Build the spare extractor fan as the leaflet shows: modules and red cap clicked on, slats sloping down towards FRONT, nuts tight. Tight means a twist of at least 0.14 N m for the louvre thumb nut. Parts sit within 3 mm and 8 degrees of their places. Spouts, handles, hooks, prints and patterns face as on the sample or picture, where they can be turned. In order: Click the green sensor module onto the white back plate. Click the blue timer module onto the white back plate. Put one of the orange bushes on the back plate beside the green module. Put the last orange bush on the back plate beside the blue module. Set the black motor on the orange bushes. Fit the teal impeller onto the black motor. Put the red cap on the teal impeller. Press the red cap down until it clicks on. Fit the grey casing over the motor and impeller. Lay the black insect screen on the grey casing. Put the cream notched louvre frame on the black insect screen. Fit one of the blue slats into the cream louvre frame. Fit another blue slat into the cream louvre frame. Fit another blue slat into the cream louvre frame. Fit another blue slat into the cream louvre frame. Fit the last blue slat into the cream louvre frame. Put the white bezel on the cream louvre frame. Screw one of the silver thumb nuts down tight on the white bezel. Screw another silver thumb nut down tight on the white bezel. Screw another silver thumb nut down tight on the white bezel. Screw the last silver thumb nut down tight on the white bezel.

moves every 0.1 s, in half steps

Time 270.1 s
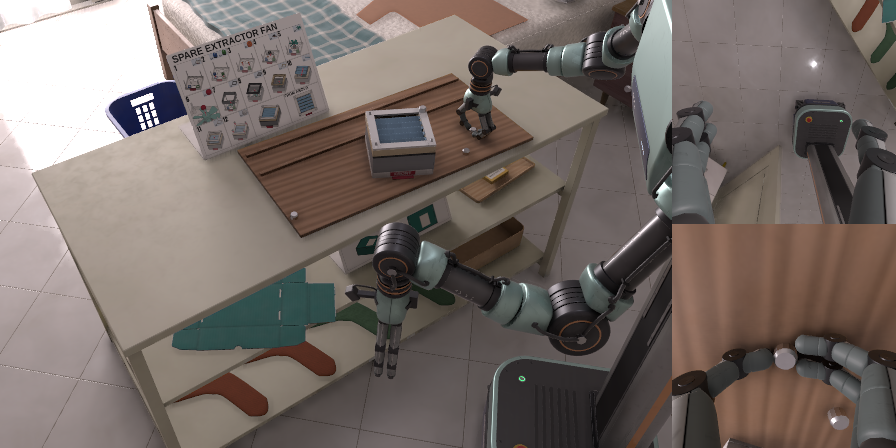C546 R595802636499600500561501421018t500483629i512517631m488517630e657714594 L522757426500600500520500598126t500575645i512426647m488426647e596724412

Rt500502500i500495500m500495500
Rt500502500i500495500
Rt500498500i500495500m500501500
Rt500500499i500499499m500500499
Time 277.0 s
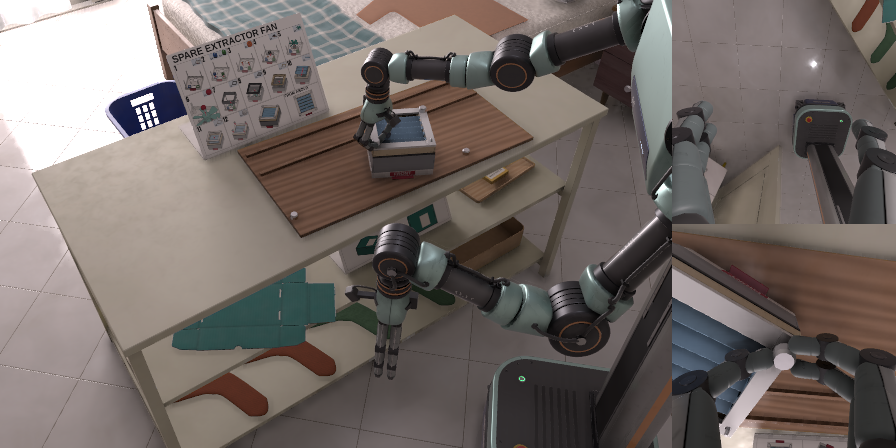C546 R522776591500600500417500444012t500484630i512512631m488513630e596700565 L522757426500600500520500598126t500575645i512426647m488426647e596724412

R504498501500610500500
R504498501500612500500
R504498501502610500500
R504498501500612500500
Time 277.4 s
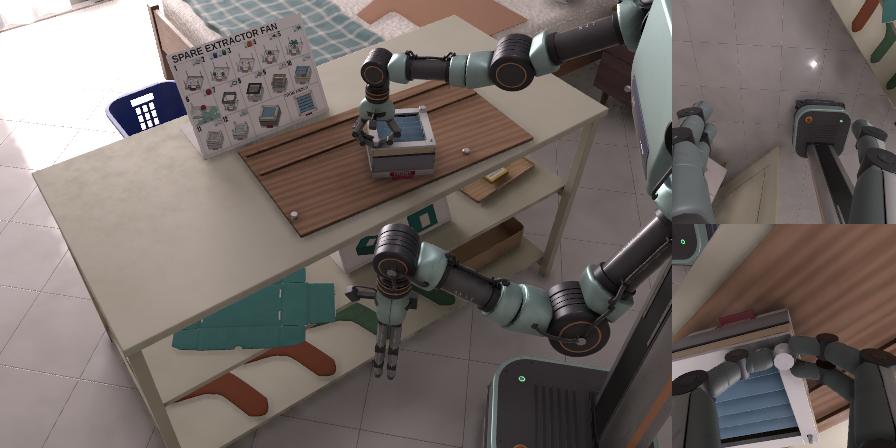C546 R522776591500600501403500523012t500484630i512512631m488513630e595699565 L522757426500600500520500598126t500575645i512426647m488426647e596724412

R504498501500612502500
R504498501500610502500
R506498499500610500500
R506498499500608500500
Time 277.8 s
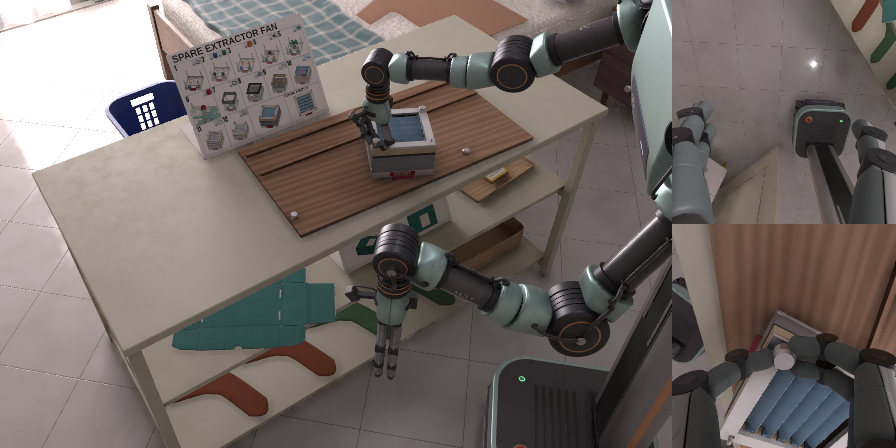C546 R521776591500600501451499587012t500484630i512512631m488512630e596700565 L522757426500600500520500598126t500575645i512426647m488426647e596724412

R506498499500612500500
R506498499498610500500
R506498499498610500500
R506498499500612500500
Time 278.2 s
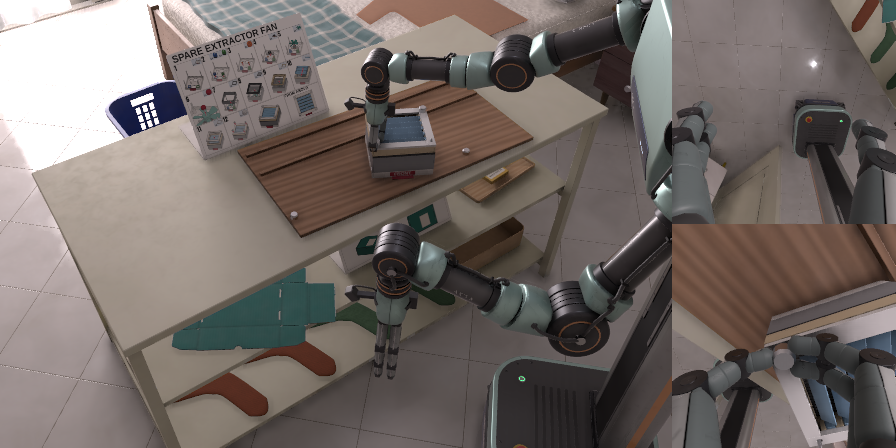C546 R522776591500600501530499595012t500484630i512512631m488512630e596700565 L522757426500600500520500598126t500575645i512426647m488426647e596724412

R504498499500610500500
R504498499500608500500
R504498499500612502500
R504498499500612502500t500505497i500497498m500496498
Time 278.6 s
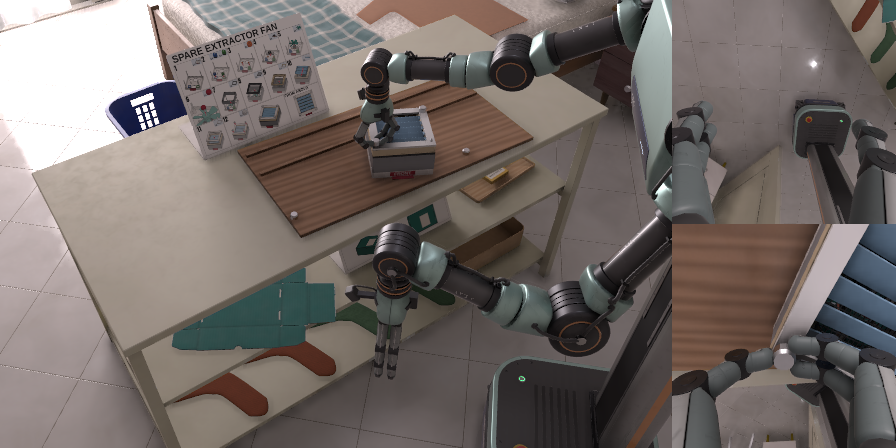C546 R522776591500600501590499544012t500484630i512512631m488512630e595699565 L522757426500600500520500598126t500575645i512426647m488426647e596724412

R504498499498612502500t500502499i500499499m500499499
R504498499498602500500t500499500i500501500m500501500
R504498499500564500500t500498500i500502500m500502500
R504498499500526500500t500496500i500504500m500504500
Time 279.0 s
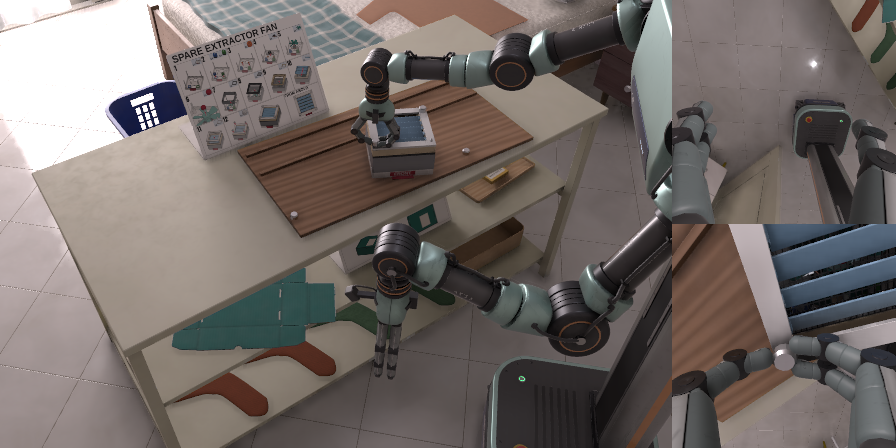C546 R522776591500600500599500486015t500482630i512513631m488514630e595699565 L522757426500600500520500598126t500575645i512426647m488426647e596724412

Rt500496500i500504500m500504500
Rt500498500i500505500
R504496499500492502500
R504494499500456500500t500501499
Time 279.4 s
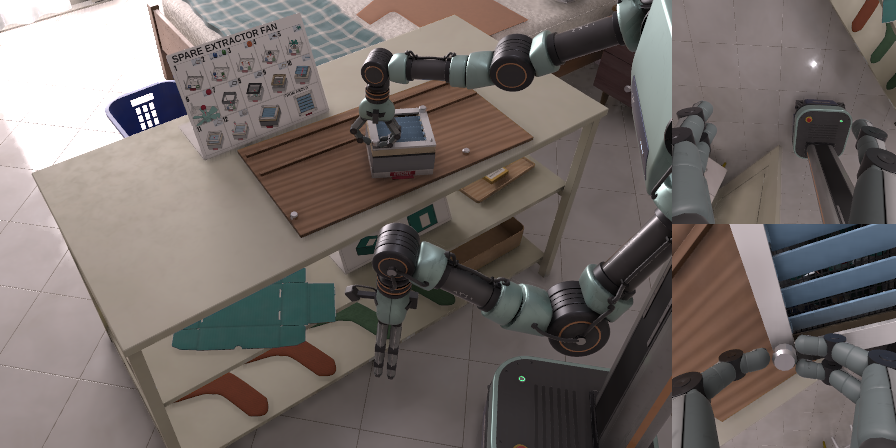C546 R522776591500600500600500491021t500479630i512518631m488517630e595699565 L522757426500600500520500598126t500575645i512426647m488426647e596724412

R506494499500418500500
R503494497500398500500m500501501
R504498499500394500500
R502496500500396500500
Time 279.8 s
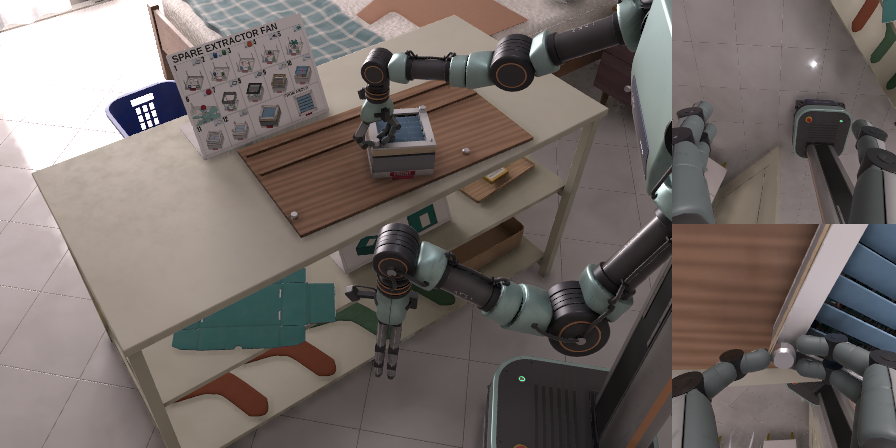C546 R522776591500600500579500561021t500480629i512518631m488518631e595699565 L522757426500600500520500598126t500575645i512426647m488426647e596724412

R504496499500396500500
R503496497500396500500
R503498497500392500500
R504498499500394500500
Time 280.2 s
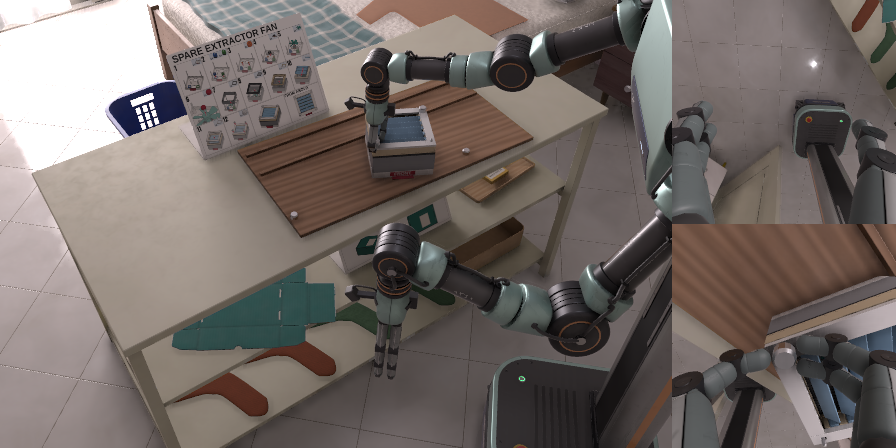C546 R522776591500600501523499597021t500480629i512518631m488518631e595700565 L522757426500600500520500598126t500575645i512426647m488426647e596724412

R504496499500394500500
R504496499500396500500
R504498499500394500500
R504496499500394500500
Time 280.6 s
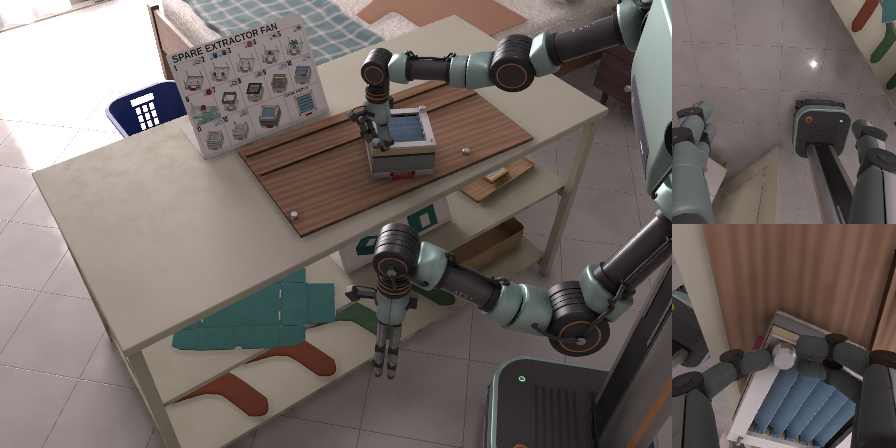C546 R522776591500600501439500579021t500480629i512518631m488518631e596700565 L522757426500600500520500598126t500575645i512426647m488426647e596724412

R504496499500392500500
R504498499500394500500
R504498499500394500500
R504496499500394500500
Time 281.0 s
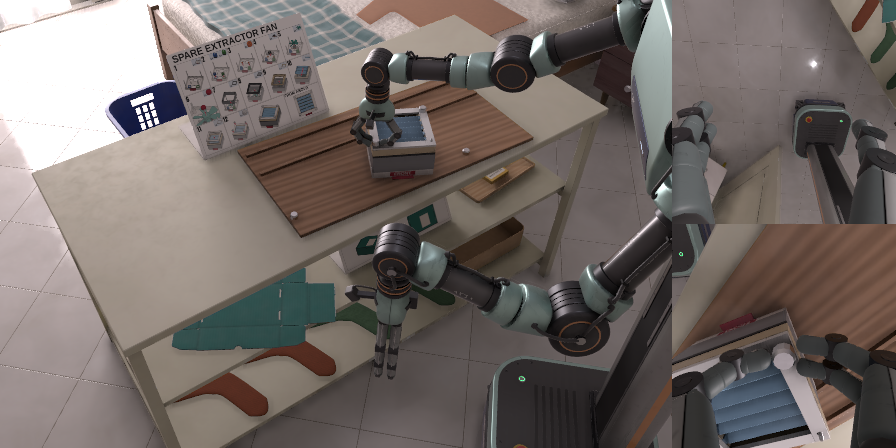C546 R522775591500600501401500513021t500480629i512518631m488518631e596700565 L522757426500600500520500598126t500575645i512426647m488426647e596724412

R504496499500392498500
R504498499500394498500
R504496499500396500500
R506498499500394500500
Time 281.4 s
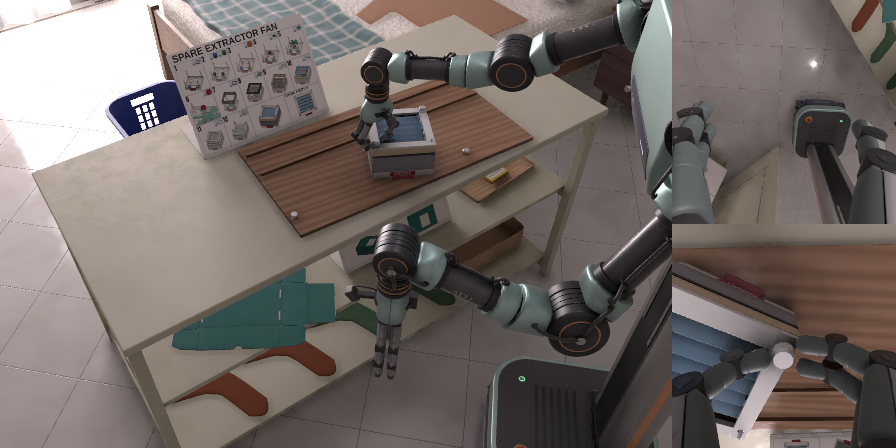C546 R522775591500600501421501439021t500480629i512518631m488518631e595699565 L522757426500600500520500598126t500575645i512426647m488426647e596724412

R506498499500394500500
R504496499500394500500
R504496499500394500500
R504496499500394500500
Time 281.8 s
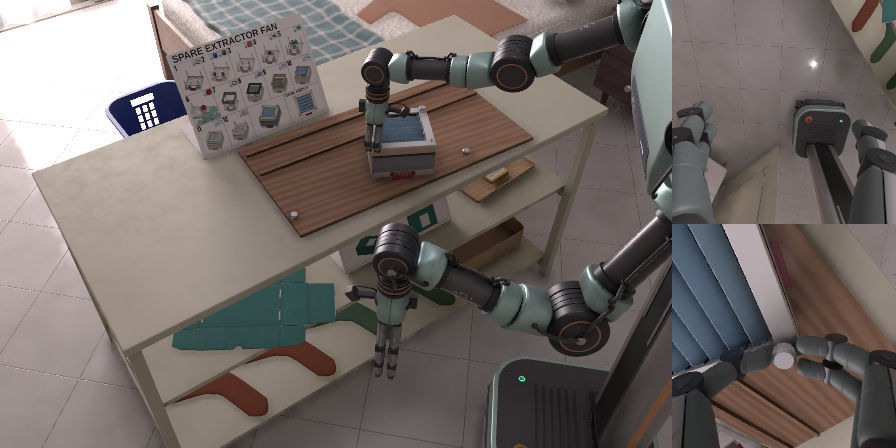C546 R522775591500600501478501402021t500480629i512518631m488518631e596700565 L522757426500600500520500598126t500575645i512426647m488426647e596724412

R504498499500396500500
R504498499500394500500
R504496499500392500500t500504500i500496500m500496500
R504496499500394500500t500505500i500495500m500495500
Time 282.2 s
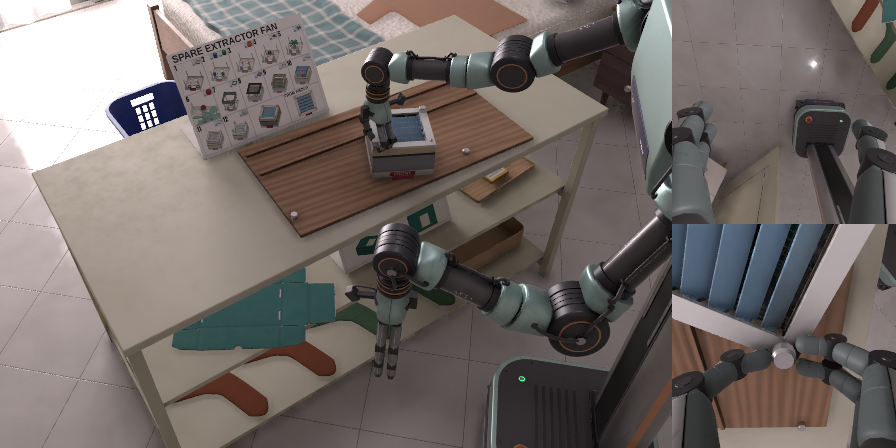C546 R522775591500600500561500421018t500482629i512517631m488517631e596700565 L522757426500600500520500598126t500575645i512426647m488426647e596724412

R504498499500400500500i500495500m500495500
R503498497500438500500t500500499i500500499m500500499
R503498497t500501499i500500499m500499499
Rt500504497i500498498m500497498
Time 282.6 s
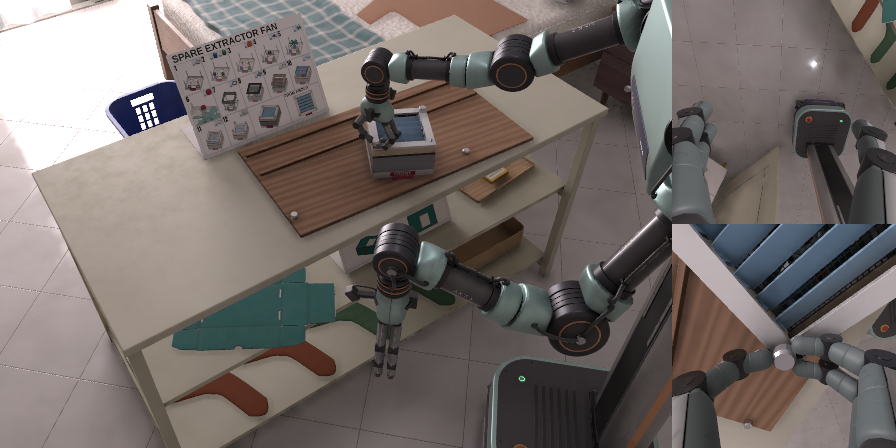C546 R522776591500600500586500449015t500483629i512515630m488515630e596700565 L522757426500600500520500598126t500575645i512426647m488426647e596724412

Rt500505497m500496498
R503496497500506500500t500506498i500496499m500495498
R503496497500542500500t500506498
R503496497500582500500i500497499
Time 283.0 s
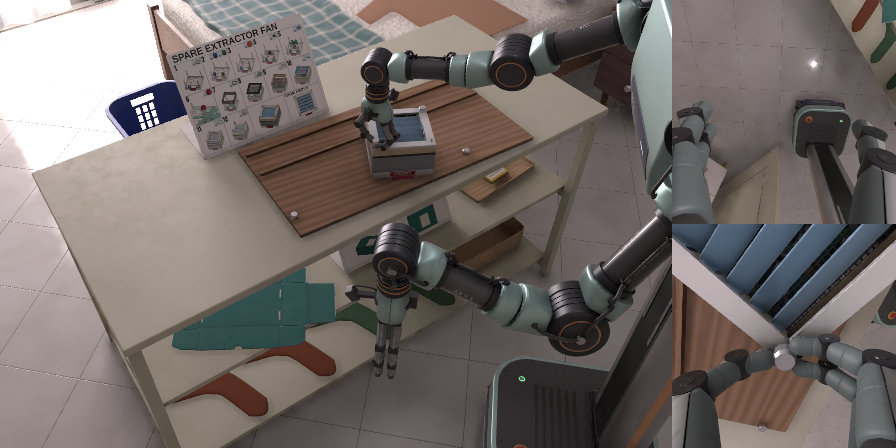C546 R522776591500600500573500432013t500484629i512513629m488514630e595699565 L522757426500600500520500598126t500575645i512426647m488426647e596724412

R503496497500602502500i500496499m500494498
R503496497500606502500t500506497
R503496497500608500500
R502498500500606500500
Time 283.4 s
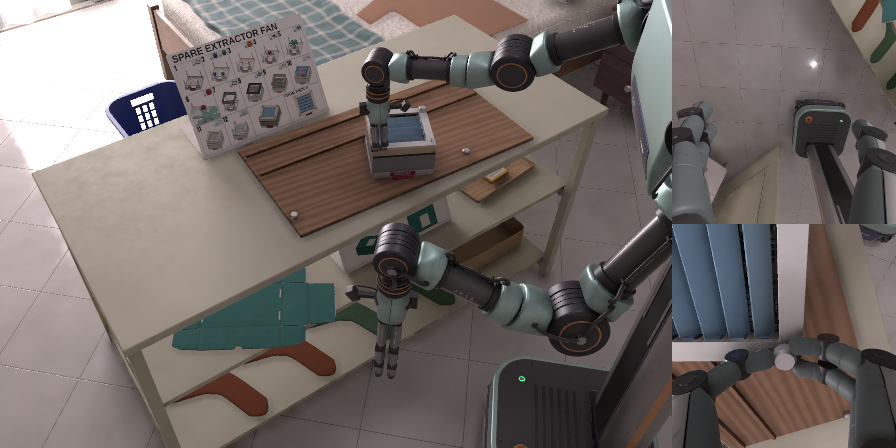C546 R522776591500600500504500400012t500484629i512512630m488514631e596700565 L522757426500600500520500598126t500575645i512426647m488426647e596724412

R502498500502606500500
R502496500502606500500
R504498499500606500500
R504498499500606502500
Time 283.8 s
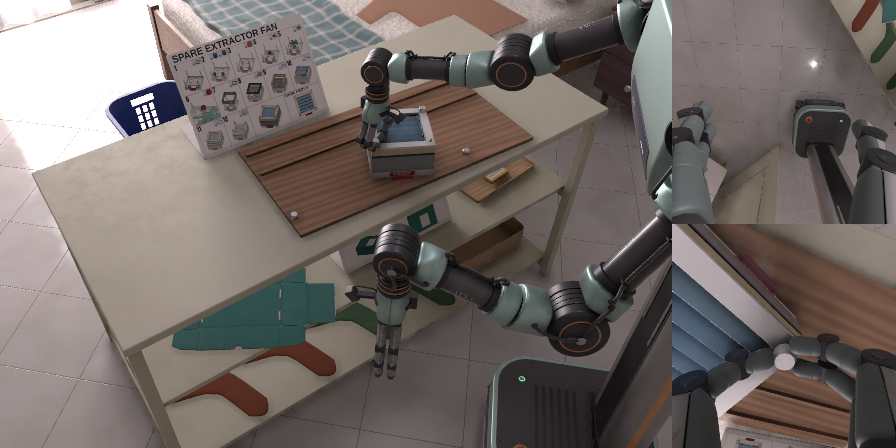C546 R522776591500600500432500427012t500484629i512512630m488514631e595699565 L522757426500600500520500598126t500575645i512426647m488426647e596724412

R504498499502606500500
R504498501502606500500
R504496501500606500500
R504496501500608500500
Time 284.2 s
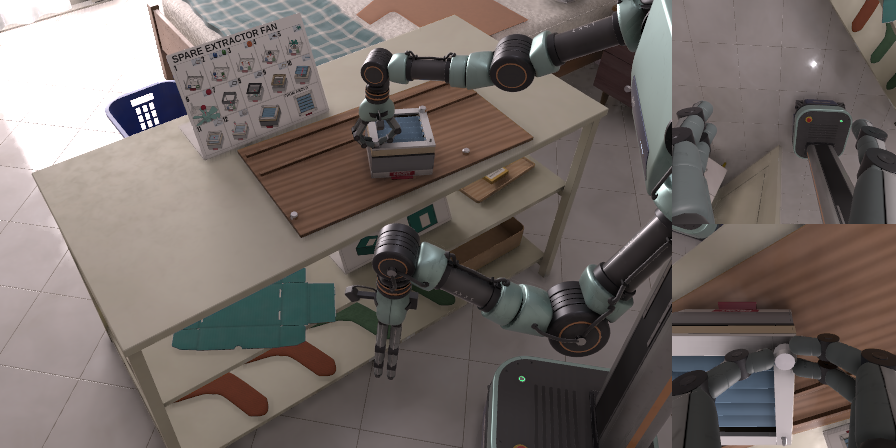C546 R521776591500600500400500496013t500484629i512513630m488514631e595700565 L522757426500600500520500598126t500575645i512426647m488426647e596724412

R504498501500604500500
R506498501500608502500
R506498501500608500500
R506496501500608500500
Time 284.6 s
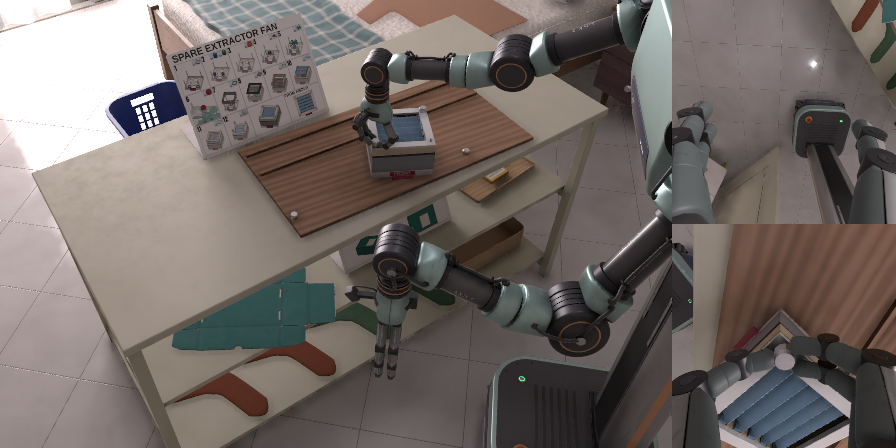C546 R521776591500600500427500568013t500484629i512512630m488514631e595700565 L522757426500600500520500598126t500575645i512426647m488426647e596724412

R506496501500604500500
R506498499500606500500
R506496501500606500500
R506496499500608500500
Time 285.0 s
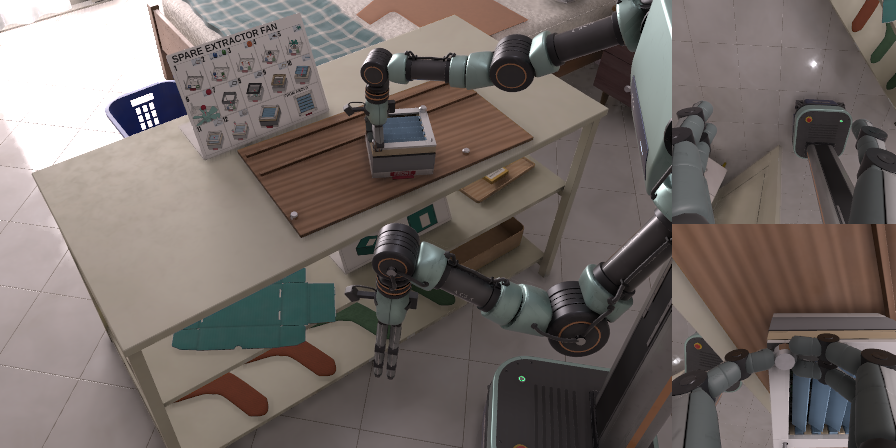C546 R522776591500600501496499600012t500484629i512512630m488514631e595700565 L522757426500600500520500598126t500575645i512426647m488426647e596724412

R504496499500606502500
R504496499500608502500
R504496499498606502500
R504496499498604500500
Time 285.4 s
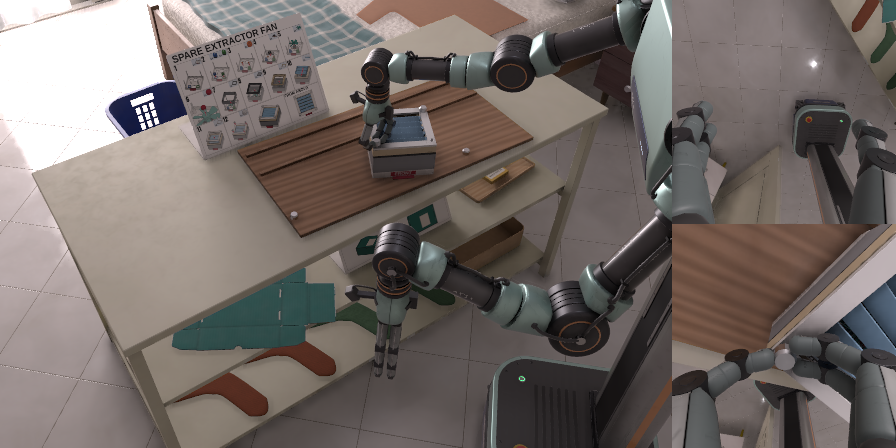C546 R522776591500600500568500574012t500484629i512512630m488514631e596700565 L522757426500600500520500598126t500575645i512426647m488426647e596724412

R504496499500606500500
R503496497500608500500t500504498i500497498m500495497
R503496497500606502500t500501499i500499499m500498499
R503496497500600502500t500499500i500501500m500501500
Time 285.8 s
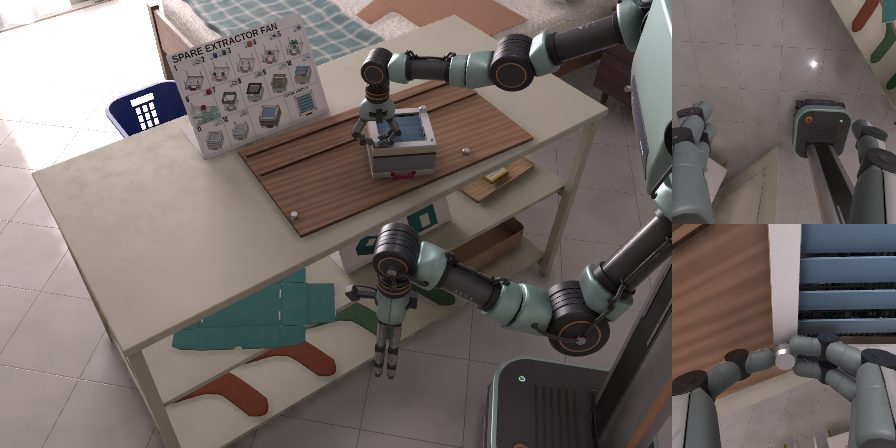C546 R522776591500600501599500513013t500484629i512513630m488515631e595699565 L522757426500600500520500598126t500575645i512426647m488426647e596724412

R503496497500562502500t500498500i500502500m500502500
Rt500497500i500504500m500504500
Rt500497500
Rt500498500
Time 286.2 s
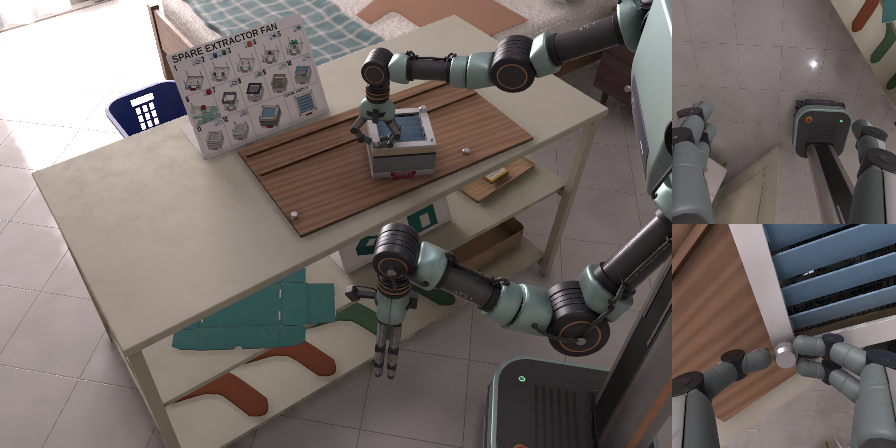C546 R522775591500600501599500486020t500480629i512516630m488518631e596700565 L522757426500600500520500598126t500575645i512426647m488426647e596724412

R504498499500492500500i500502500
R506496499500456500500
R506496499500418500500
R506496499500400500500i500501500
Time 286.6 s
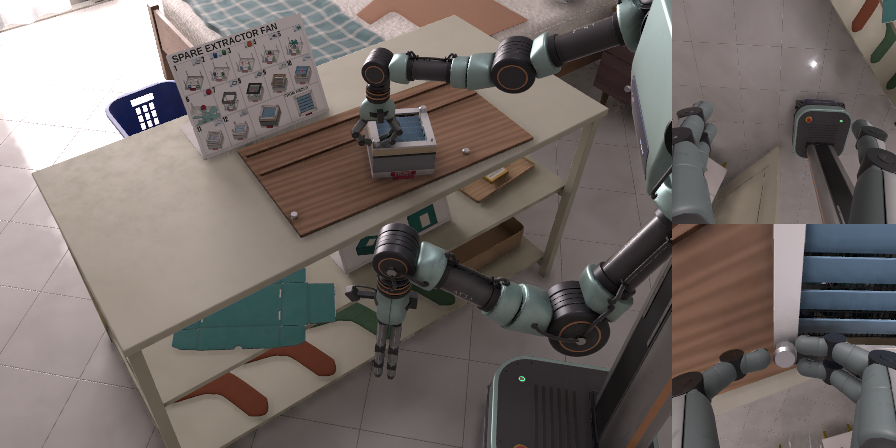C546 R522775591500600500597500526021t500480629i512518630m488519631e596701565 L522757426500600500520500598126t500575645i512426647m488426647e596724412

R504496499500394500500
R504498499500392500500
R504498499500394500500
R504496499500394500500
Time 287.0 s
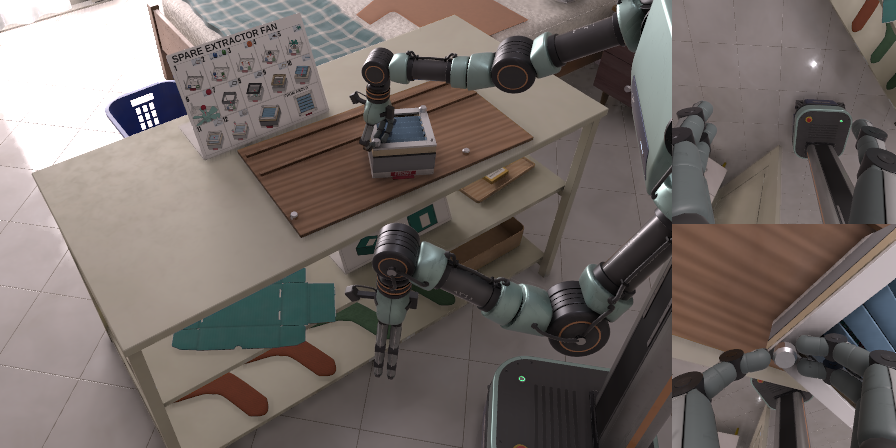C546 R522775591500600500557500582022t500480629i512518630m488519631e596701565 L522757426500600500520500598126t500575645i512426647m488426647e596724412

R504496499500396500500
R504498499500396500500
R504498499500394500500
R504496499502392500500
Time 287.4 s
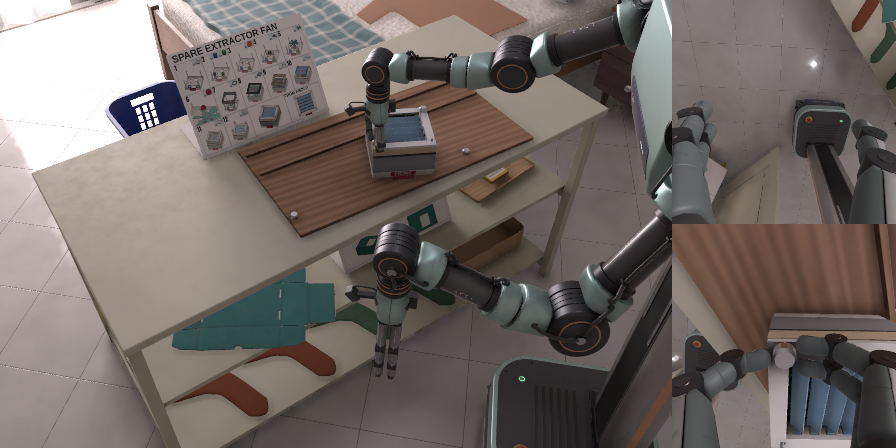C546 R522775591500600500474500597022t500480629i512518630m488519631e596700565 L522757426500600500520500598126t500575645i512426647m488426647e596724412

R504496499502392500500
R504498499500396500500
R504498499500394500500
R504496499500394500500
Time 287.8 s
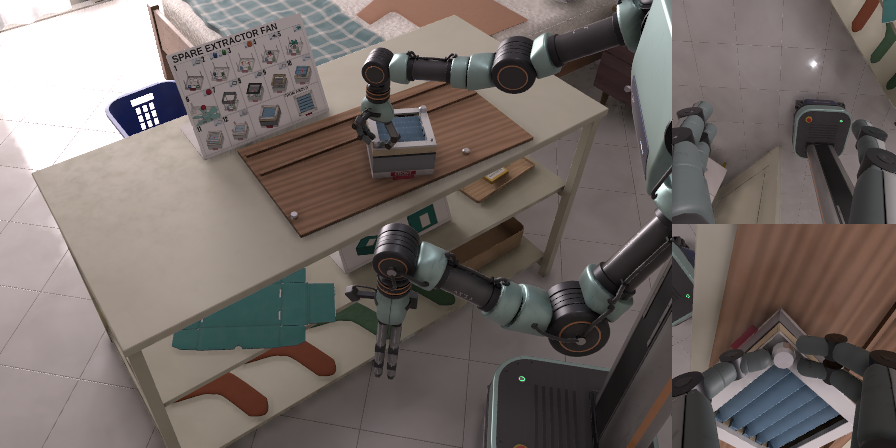C546 R522775591500600501413499550022t500480629i512518630m488519631e596701565 L522757426500600500520500598126t500575645i512426647m488426647e596724412

R504496499500396498500
R504498499500392498500
R503498497500394500500
R503496497500394500500
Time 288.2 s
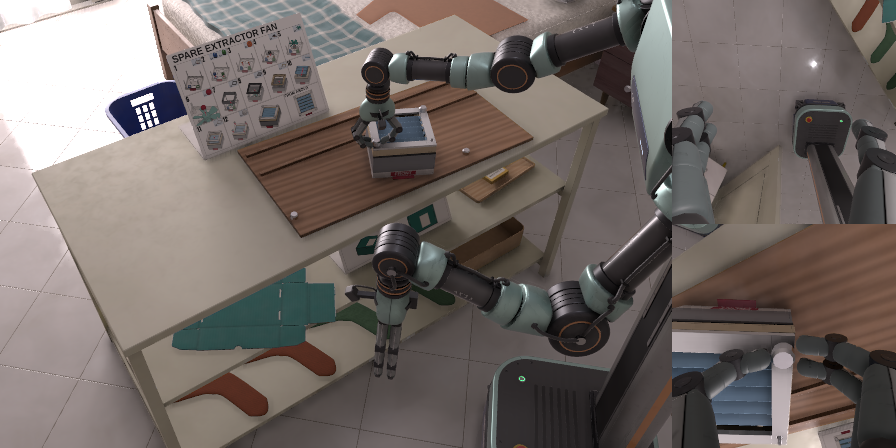C546 R522775591500600501404500473022t500480629i512518630m488519631e596700565 L522757426500600500520500598126t500575645i512426647m488426647e596724412

R504496499500396500500
R504496499500394500500
R504498499500394500500
R504498499500392500500
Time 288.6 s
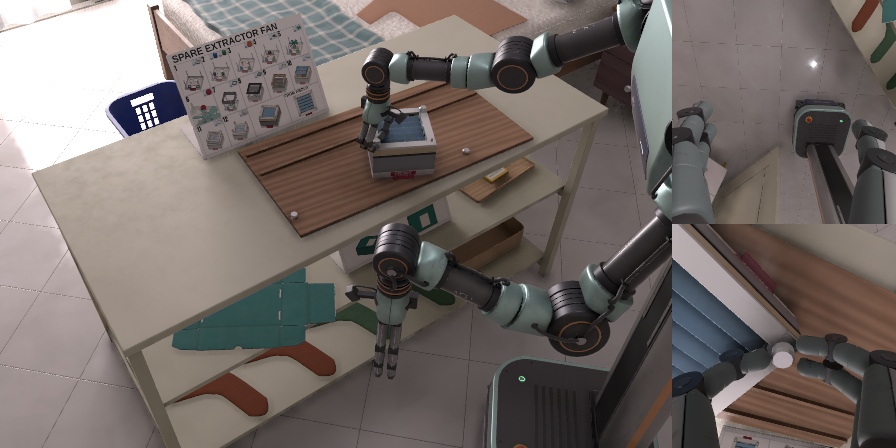C546 R522775591500600501442500419022t500480629i512518630m488519631e596701565 L522757426500600500520500598126t500575645i512426647m488426647e596724412

R504498499500392500500
R504496499500396500500
R504496499500394500500
R504498499500394500500
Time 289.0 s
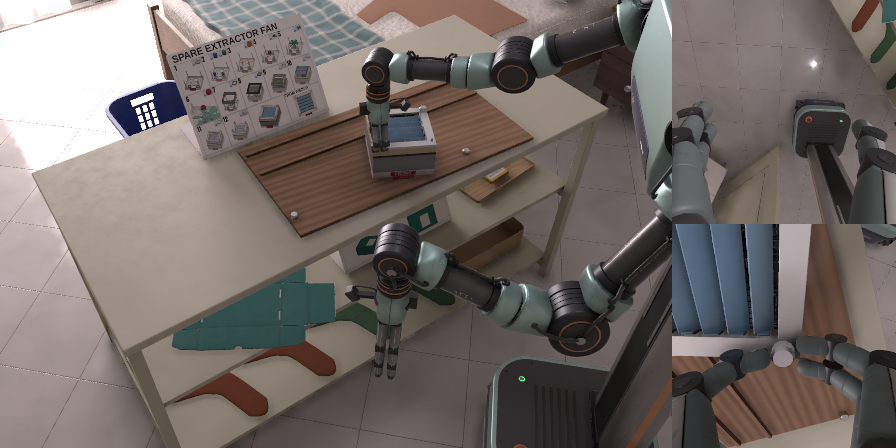C546 R522775591500600500526500404022t500480629i512518630m488519631e596701565 L522757426500600500520500598126t500575645i512426647m488426647e596724412

R504498499500394500500t500505500i500496500m500495499
R504498499500396500500
R504498499502402500500t500505500i500496500m500494499
R504498499502436500500t500500499i500501500m500500499
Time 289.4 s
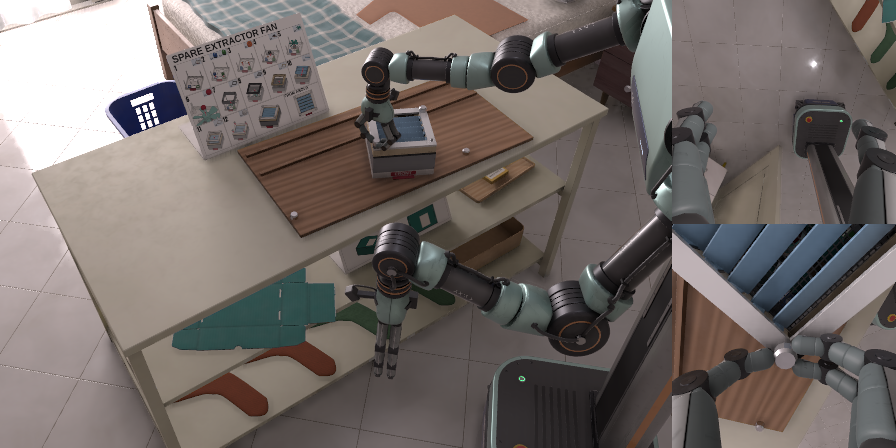C546 R522776591500600501584500445014t500483630i512514630m488514630e596700565 L522757426500600500520500598126t500575645i512426647m488426647e596724412

R503498497500476500500t500501498i500500499m500499499
Rt500504497i500498498m500498498
R503496497500500500500t500505497i500496498m500496498
R503496497500506500500
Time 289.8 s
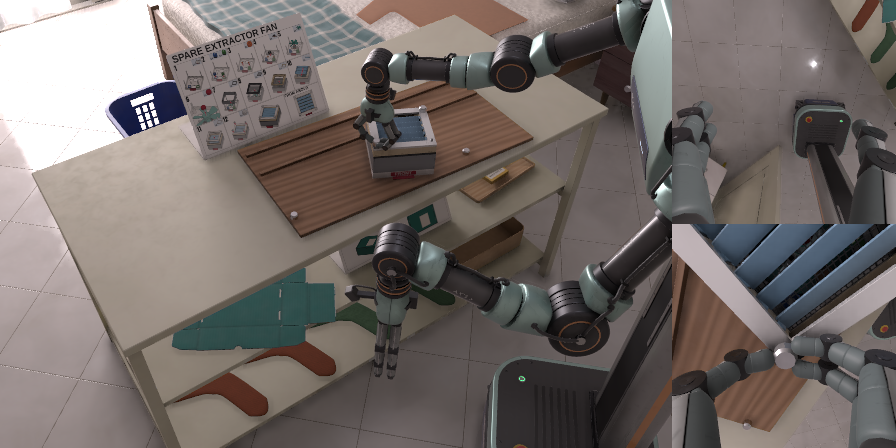C546 R522776591500600500586500449013t500484628i512514629m488514629e596700565 L522757426500600500520500598126t500575645i512426647m488426647e596724412

R503496497500544500500t500506498m500495499
R504496499500584502500i500497500
R503496497500602502500
R503496497500604500500i500496499m500494498
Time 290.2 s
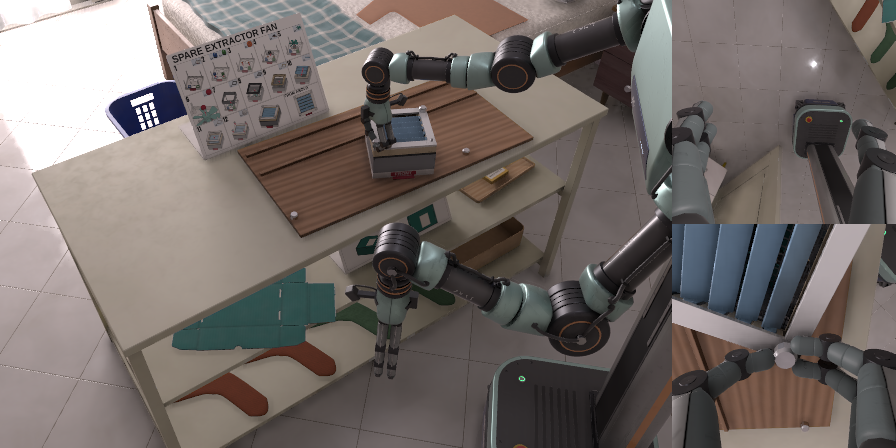C546 R522776591500600500550500413013t500484629i512514630m488514630e596700565 L522757426500600500520500598126t500575645i512426647m488426647e596724412

R503498497500604500500t500506497
R503498497500604500500
R502498498500604502500
R502498498502608502500
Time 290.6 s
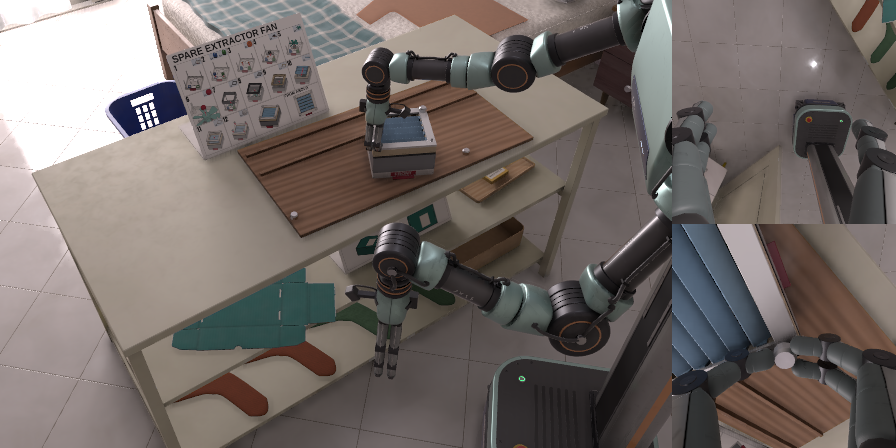C546 R522776591500600500466500406013t500484629i512513630m488514630e596700565 L522757426500600500520500598126t500575645i512426647m488426647e596724412

R502498498502606500500
R504498499500606500500
R504498499500608500500
R504498499500606500500
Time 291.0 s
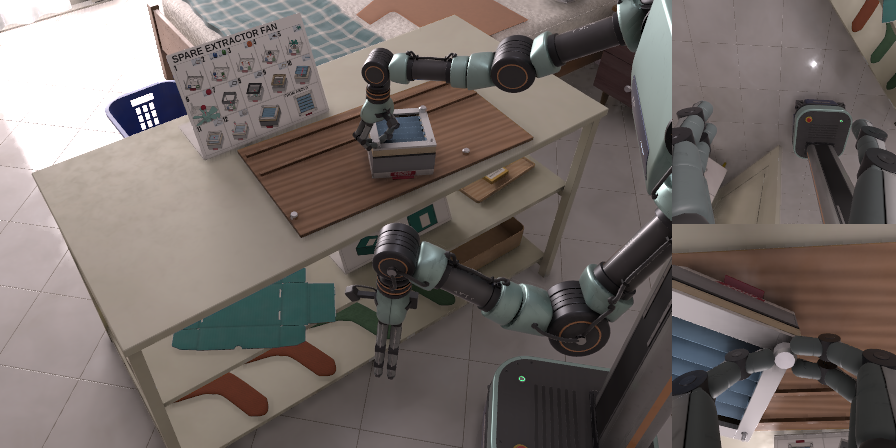C546 R522776591500600500409500458013t500484629i512513630m488514630e596700565 L522757426500600500520500598126t500575645i512426647m488426647e596724412

R502498500500606500500
R502498500500606500500
R502496500500606500500
R504496499500606500500
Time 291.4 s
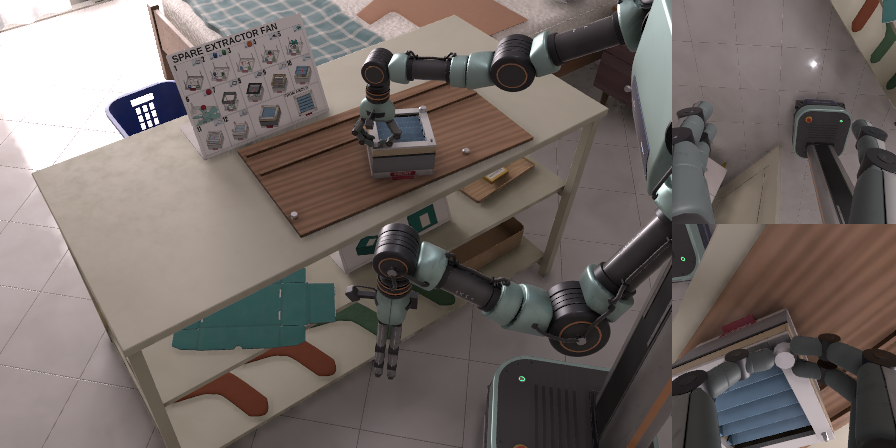C546 R522776591500600500403500526013t500484629i512513630m488514631e596700565 L522757426500600500520500598126t500575645i512426647m488426647e596724412

R504498499500604500500
R504498501502606500500
R504496501502606500500
R504496501500608500500
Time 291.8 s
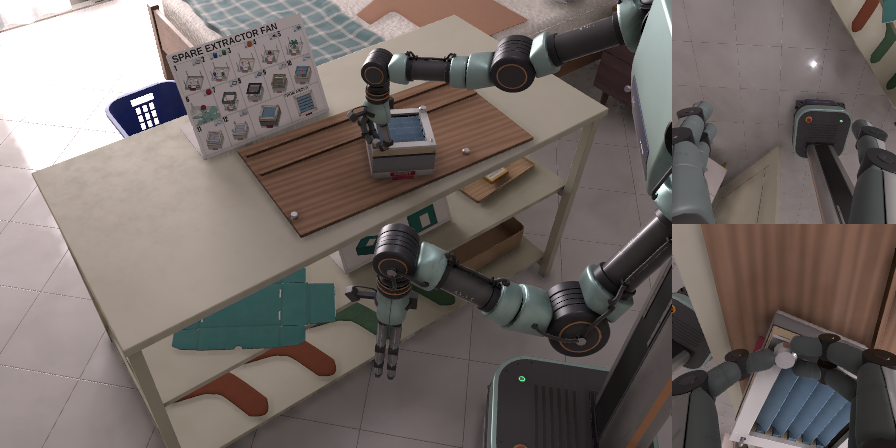C546 R522776591500600501458499591013t500484629i512513630m488514631e596700565 L522757426500600500520500598126t500575645i512426647m488426647e596724412

R504498501500606502500
R504498501500606502500
R506496499500604500500
R506496501498606500500
